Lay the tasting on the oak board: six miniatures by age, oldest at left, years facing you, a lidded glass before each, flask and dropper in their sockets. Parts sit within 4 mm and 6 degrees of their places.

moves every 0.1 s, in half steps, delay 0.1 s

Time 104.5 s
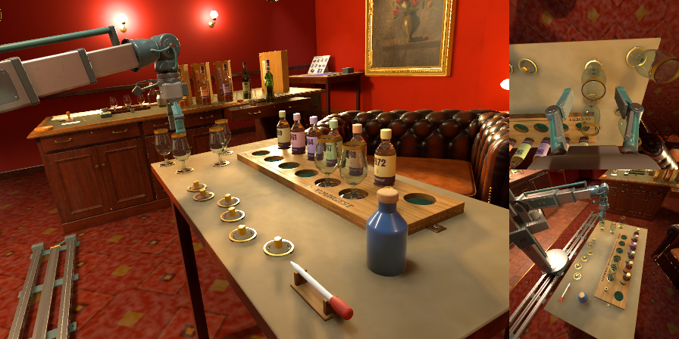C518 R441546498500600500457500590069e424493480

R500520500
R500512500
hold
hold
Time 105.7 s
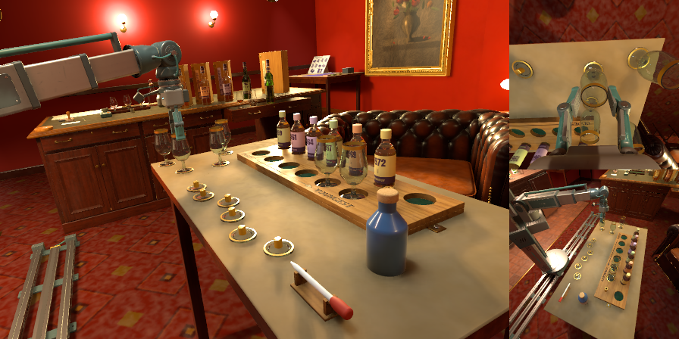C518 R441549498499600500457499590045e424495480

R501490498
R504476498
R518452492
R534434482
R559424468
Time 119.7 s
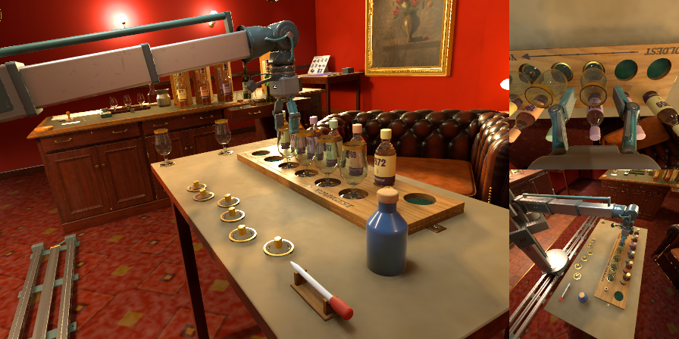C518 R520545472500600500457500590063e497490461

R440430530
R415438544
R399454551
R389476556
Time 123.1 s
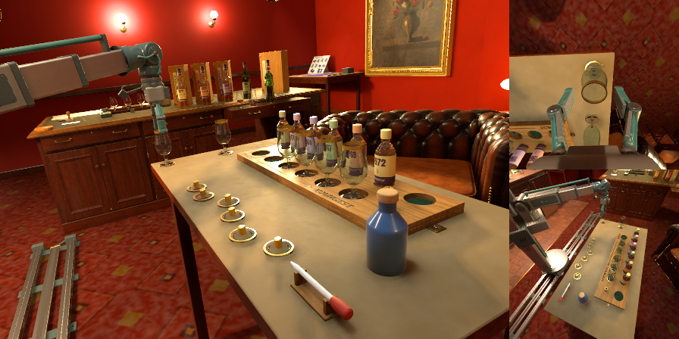C518 R422548521500600500457500590062e408495500

hold
hold
R498500499500500500477
hold
hold
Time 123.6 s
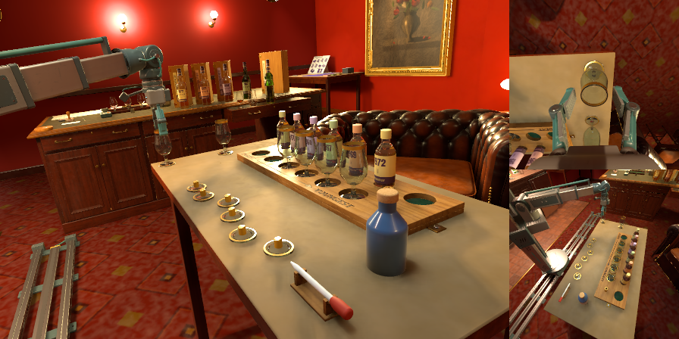C518 R422549521500600500457500590062e408495500

hold
hold
hold
hold
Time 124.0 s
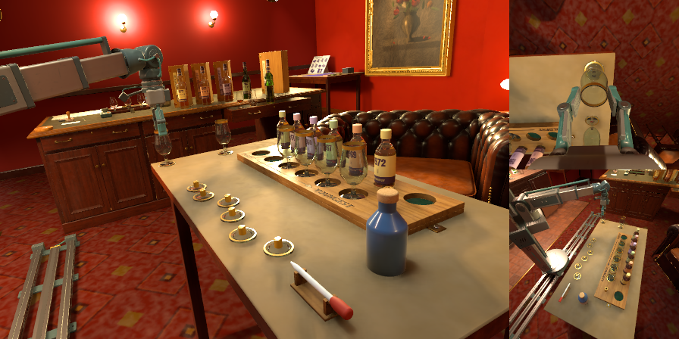C518 R422549521500600500457500590045e408495500

R500500500500500500491
hold
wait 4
R502490501
R506478500
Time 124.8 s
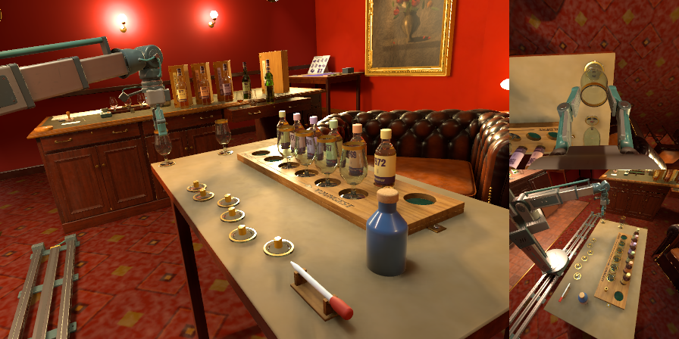C518 R422549521500600500457500590045e408495500

R517456496
R532440488
R558428481
R580428474
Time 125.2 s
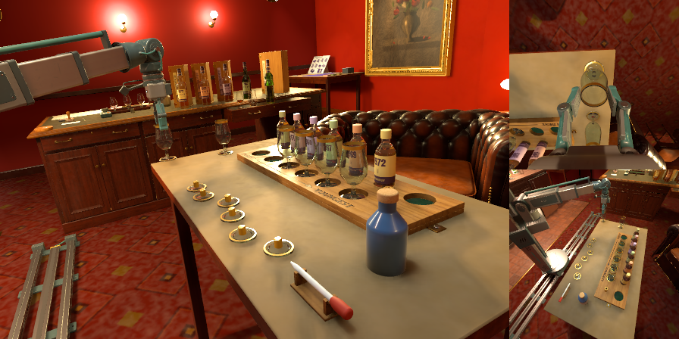C518 R425541520500600501457500590045e412487499

R601438468
R611452463
R617466461
R620474458
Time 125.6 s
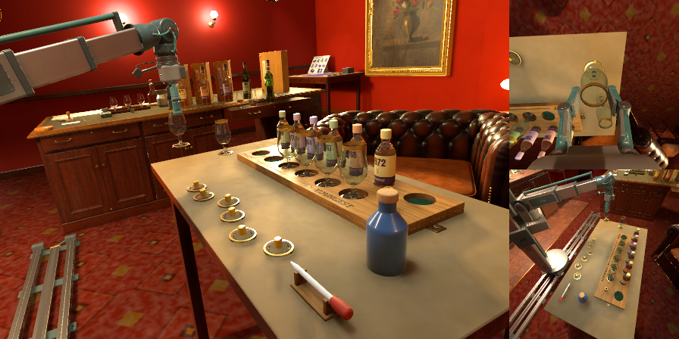C518 R443531514500600501457499590045e429479495

R620480458
R622482459
R622486459
R622488459
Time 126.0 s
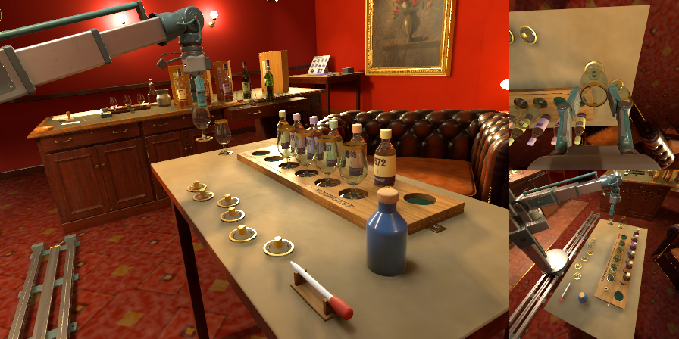C518 R464527507500600501457499590045e449476489

R622492459
R622496459
R622504459
R622512459
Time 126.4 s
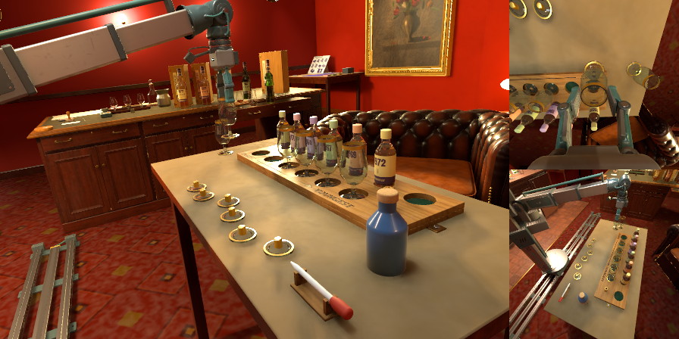C518 R485526500500600501457499590045e468475484

R616528460498500499500
R608544463
R584560472
R559564480
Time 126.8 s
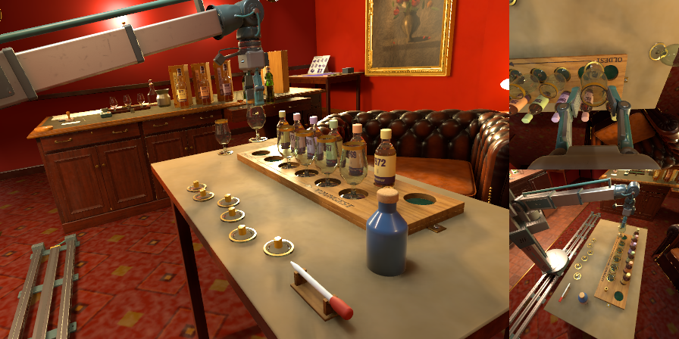C518 R505532493500600500457500590045e486481479

R533552489
R515538495
R504520498
hold
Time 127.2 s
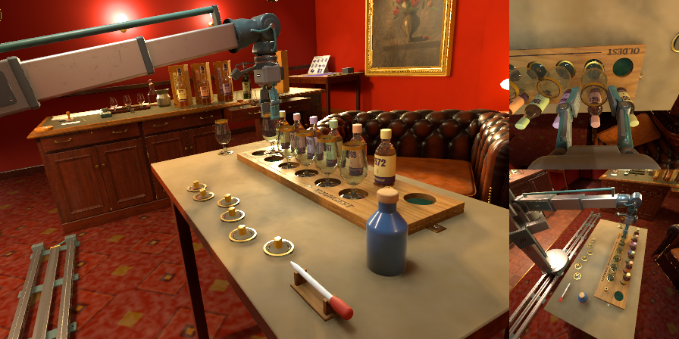C518 R511541491500600500457500590045e490487478

hold
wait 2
R500504500
R499508502
R499512502
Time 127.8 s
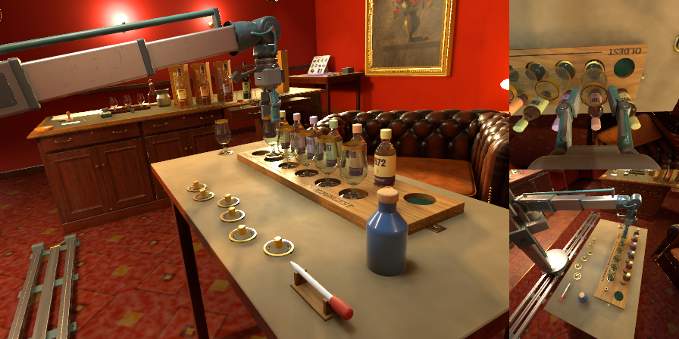C518 R511542491500600500457500590045e490488478

R499512502
R498512499
R498512499
R500512500
